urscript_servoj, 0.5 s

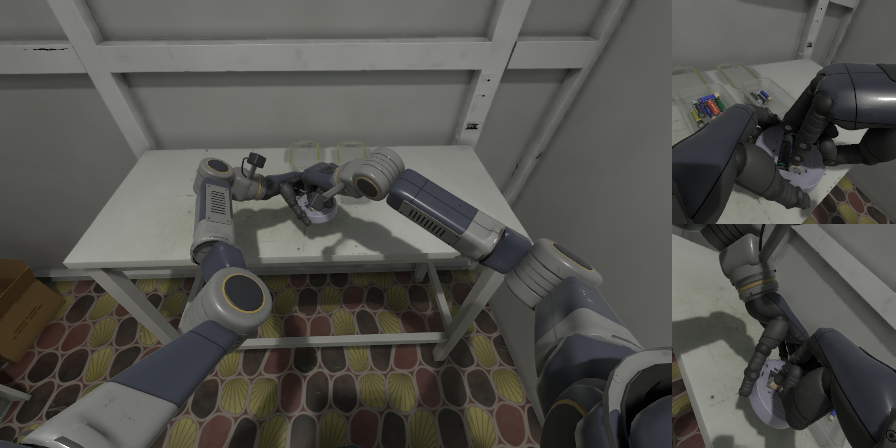R joints 32 65 -73 85 49 -52 18, 626 -52 132, 23 16 -96, 83 49 28, 0, tips 21 44 80, 17 48 125, 6 43 74, -10 40 66, -22 38 60. L joints -21 66 55 35 11 -81 -26, 644 -56 105, -36 -66 -66, -87 50 -2, 90, tips 15 5 125, 20 -101 124, 3 -99 125, -12 -91 121, -27 -92 108. Torso joints 575. Camera 114 -15 597, 68 -12 -72, -17 -98 0
servoj([0.5672, 1.1349, -1.2680, 1.4793, 0.8560, -0.9008, 0.3113]) # right
rq_move(255) # right
set_thumb([0.021, 0.044, 0.080]) # right
set_index([0.017, 0.048, 0.125]) # right
set_middle([0.006, 0.043, 0.074]) # right
set_ring([-0.010, 0.040, 0.066]) # right
set_little([-0.022, 0.038, 0.060]) # right
servoj([-0.3711, 1.1564, 0.9526, 0.6089, 0.1915, -1.4210, -0.4466]) # left
rq_move(16) # left
set_thumb([0.015, 0.005, 0.125]) # left
set_index([0.020, -0.101, 0.124]) # left
set_middle([0.003, -0.099, 0.125]) # left
set_ring([-0.012, -0.091, 0.121]) # left
set_little([-0.027, -0.092, 0.108]) # left
set_torso([0.575])

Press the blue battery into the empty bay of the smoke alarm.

servoj([0.5762, 1.0952, -1.2879, 1.4637, 0.8356, -0.8686, 0.2923]) # right
set_index([0.016, 0.055, 0.127]) # right
set_middle([0.006, 0.043, 0.075]) # right
set_ring([-0.010, 0.040, 0.067]) # right
set_little([-0.022, 0.038, 0.059]) # right
servoj([-0.3720, 1.1585, 0.9492, 0.6114, 0.1903, -1.4246, -0.4393]) # left
rq_move(58) # left
set_thumb([0.020, -0.025, 0.127]) # left
set_index([0.020, -0.079, 0.126]) # left
set_middle([0.004, -0.087, 0.125]) # left
